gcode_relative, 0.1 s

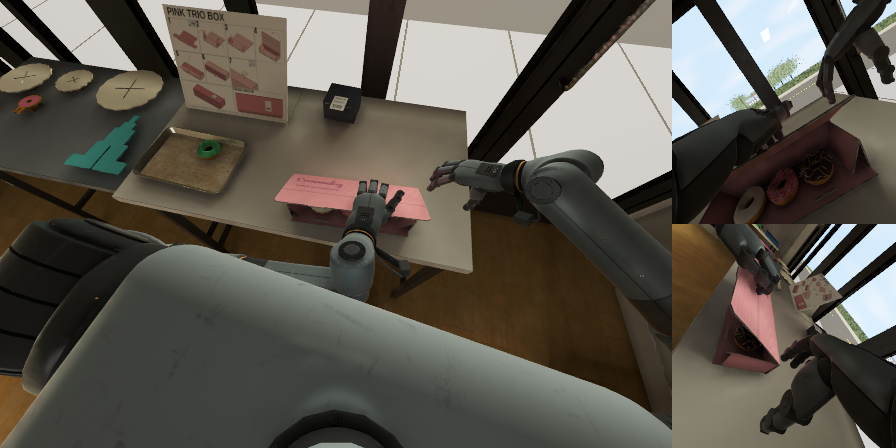R 505 -154 124, 13 6 -99, 32 94 10, 83, tips 16 -3 124, 28 97 125, 6 96 124, -17 96 121. L 396 14 118, 45 -6 -89, -89 -15 -44, 0, tips 67 -96 79, 27 -81 104, 6 -85 111, -16 -80 105. Base. Head 19 64. Camera 108 20 612, 41 14 -90, 32 -95 0

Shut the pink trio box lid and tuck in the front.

T1 G91 G1 X7.8 Y5.2 Z1.5 A-1.4 B1.6 C-3.5 S82.8
T2 G91 G1 X-4.2 Y-0.9 Z-9.8 A0.7 B-0.3 C0.0 S0.0
